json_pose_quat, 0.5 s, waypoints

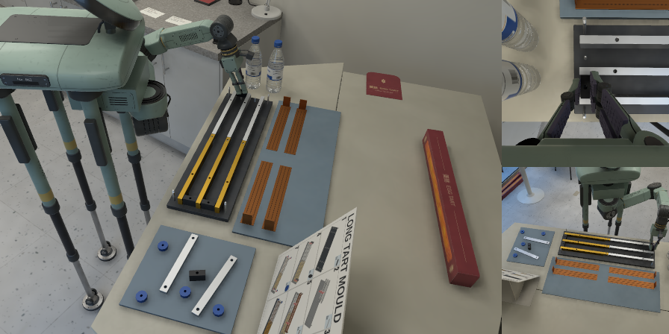R 538 248 69, 33 -9 -94, -26 -97 0, 15. Base. Camera 509 -1084 933, 5 72 -69, 100 -1 5
{"arm": {"position": [0.538, 0.248, 0.069], "rotation": [0.023, 0.977, -0.128, 0.171], "gripper": 0.015}, "base": [0.000, 0.000, 0.000]}

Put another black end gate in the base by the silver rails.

{"arm": {"position": [0.538, 0.248, 0.059], "gripper": 0.000}}
